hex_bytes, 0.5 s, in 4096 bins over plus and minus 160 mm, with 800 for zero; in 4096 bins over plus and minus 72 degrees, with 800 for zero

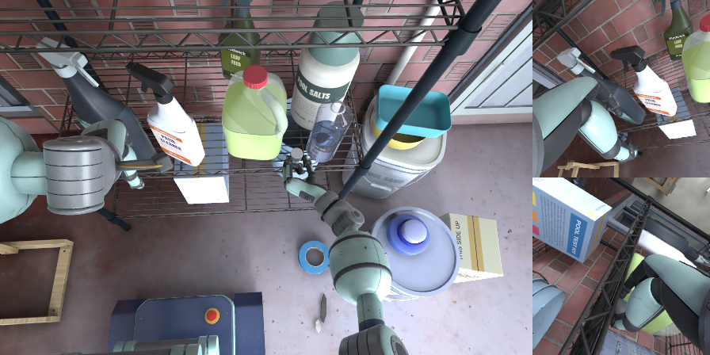R 110 783 382, -4 12 99, -100 -1 -4, 16, tips 15 24 124, 15 67 126, 6 44 74, -10 40 66. L -207 499 230, 0 100 0, 38 0 -92, 34, tips 15 -11 125, 15 -77 126, 6 -44 74, -10 -40 66. Camera 793, 3 92 39, 100 -4 0

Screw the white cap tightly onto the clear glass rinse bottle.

6509D44FC7D77F77FCFFF80E8C57D181975D7C98018007D48008007D07B588A8FF802800777B677FF7E880180081C80180080080080D800801
